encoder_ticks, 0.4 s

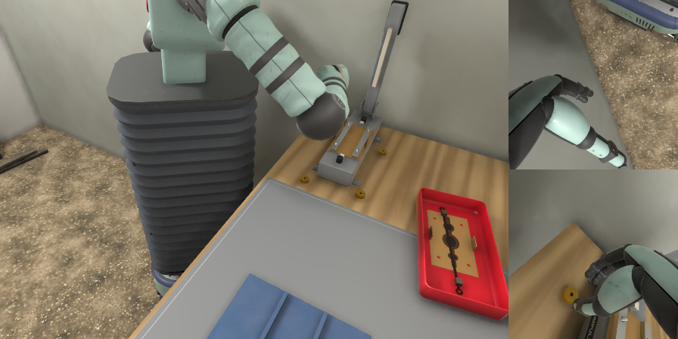R joints 40 39 -65 104 48 -58 43, 409 -52 816, 0 0 -100, 68 74 0, 31, tips 13 17 105, 20 61 105, 5 61 105. L joints -29 10 0 51 0 -31 0, -102 383 500, -68 30 -67, -70 0 71, 81, tips 13 10 103, 18 -89 104, 3 -89 105. Torso joints 310. Base. Camera -2 -906 1366, 15 75 -64, 98 -17 3
2506,2492,1308,3234,2597,1386,2538,31,13,17,105,20,61,105,5,61,105,1723,2161,2050,2629,2048,1700,2047,81,13,10,103,18,-89,104,3,-89,105,310,0,0,2048

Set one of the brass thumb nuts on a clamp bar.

2514,2491,1287,3198,2617,1441,2469,31,13,17,105,20,61,105,5,61,105,1723,2160,2050,2629,2048,1700,2047,81,13,10,103,18,-89,104,3,-89,105,310,0,0,2048
